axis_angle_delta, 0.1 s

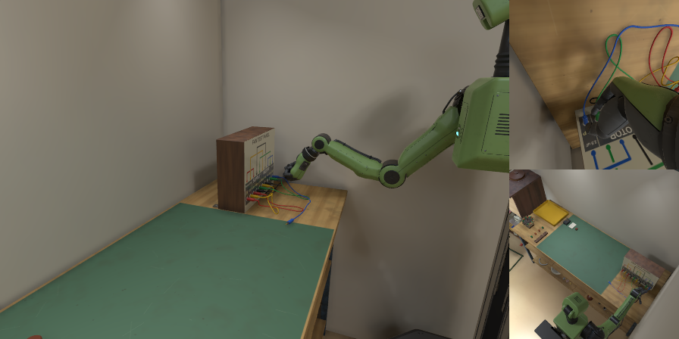R 708 -224 83, 84 -45 -30, -1 55 -84, 9, tips 15 30 124, 15 64 125, 6 43 75, -10 40 66. Base. Camera 313 1026 478, 38 -88 -28, -92 -40 1

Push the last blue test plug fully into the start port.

position: -2.0 -0.2 2.1; rotation: 0.15 -0.97 -0.19 6.9; gripper: 0.9; thumb: 0.0 0.0 0.0; index: -0.1 0.1 0.0; middle: 0.0 0.0 0.0; ring: 0.0 0.0 0.0
base: 0.0 0.0 0.0
